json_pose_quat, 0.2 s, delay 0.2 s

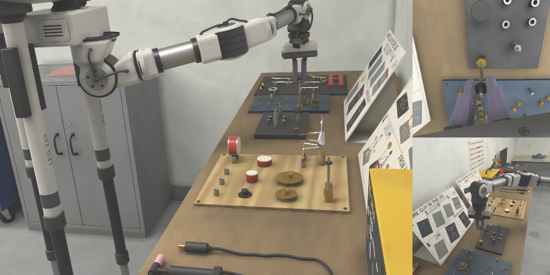R 739 441 137, 0 0 -100, -97 -22 0, 15. Base. Camera 854 -1147 521, -26 90 -34, 97 25 -8
{"arm": {"position": [0.739, 0.441, 0.137], "rotation": [0.001, -0.782, 0.623, 0.000], "gripper": 0.015}, "base": [0.000, 0.000, 0.000]}

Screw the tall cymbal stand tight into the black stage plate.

{"arm": {"position": [0.740, 0.441, 0.137], "rotation": [0.001, -0.418, 0.909, -0.001], "gripper": 0.000}}
